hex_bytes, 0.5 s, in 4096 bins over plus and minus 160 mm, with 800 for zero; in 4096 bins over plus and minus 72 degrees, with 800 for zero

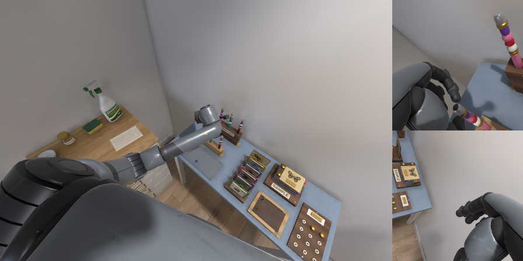R 708 197 -139, 1 96 -28, 13 28 95, 96, tips 17 -13 122, 29 106 123, 6 107 125, -18 107 121. L 39 600 495, 0 100 0, 25 0 -97, 10, tips 18 -28 107, 26 -65 109, 6 -44 75, -13 -40 66. Base. Head 22 53. Camera 1558, 0 80 60, 100 0 0

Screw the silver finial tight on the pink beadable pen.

80080080080080080000080080080080080080080080080080080080081A7ED801800800800F857FF7BF80080083F801800800800800800800800800800800800
